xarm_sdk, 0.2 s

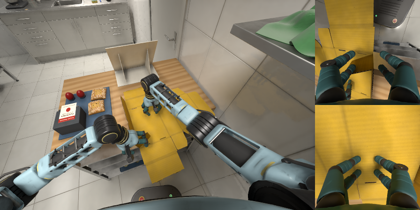R 548 -19 918, 0 0 -100, -21 98 0, 29, tips 18 -22 131, 19 23 131, -19 23 131, -19 -23 131. L 329 60 966, 8 -31 -95, -25 91 -32, 54, tips 19 35 131, 19 -35 131, -19 -37 131, -19 35 131. Base. Head -6 52. Camera 125 -7 1512, 61 -7 -79, -11 -99 0
right.set_servo_cartesian([548.4, -18.8, 917.8, 180.0, 0.1, -167.6])
right.set_gripper_position(221)
right.move_thumb(18.5, -22.3, 131.2)
right.move_index(18.6, 23.0, 131.2)
right.move_middle(-18.6, 23.0, 131.2)
right.move_ring(-18.6, -23.2, 131.2)
left.set_servo_cartesian([329.2, 60.4, 965.5, -161.5, -0.1, -164.5])
left.set_gripper_position(408)
left.move_thumb(18.6, 34.9, 131.0)
left.move_index(18.6, -34.9, 130.7)
left.move_middle(-18.6, -36.8, 131.3)
left.move_ring(-18.6, 34.8, 130.9)
base.move(0.0, 0.0, 0.0)
head.move(-6.1, 52.0)

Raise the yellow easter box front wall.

right.set_servo_cartesian([548.8, -20.1, 910.1, 180.0, 0.0, -167.8])
right.set_gripper_position(258)
right.move_thumb(18.5, -24.5, 132.0)
right.move_index(18.6, 24.8, 132.0)
right.move_middle(-18.6, 24.0, 131.2)
right.move_ring(-18.6, -21.3, 131.2)
left.set_servo_cartesian([330.4, 60.8, 965.0, -161.5, -0.2, -164.4])
left.move_thumb(18.6, 35.0, 131.0)
left.move_index(18.6, -35.1, 130.7)
left.move_middle(-18.6, -37.9, 131.2)
left.move_ring(-18.6, 35.0, 130.9)
